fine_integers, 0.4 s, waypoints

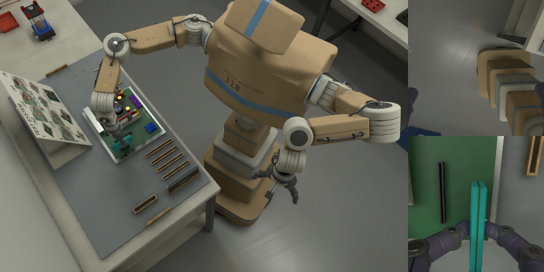R 439 -400 96, 0 2 -100, 34 94 2, 7, tips 0 -12 145, 0 12 146. L 370 255 360, 0 0 -100, 0 -100 0, 126, tips 0 75 146, 0 -74 147. Base. Camera 786 264 1388, -39 -26 -88, -55 84 0
43911,-39957,9633,-5357,-30916,-368,725,0,-1163,14494,0,1222,14586,36968,25495,35990,-31406,14,27,12610,0,7456,14602,0,-7404,14656,0,0,0

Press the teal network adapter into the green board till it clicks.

43951,-39997,9243,-5362,-30934,-363,0,0,1188,13160,0,-2288,12337,36952,25470,36003,-31414,16,27,12610,0,7456,14602,0,-7404,14656,-7,-7,-6
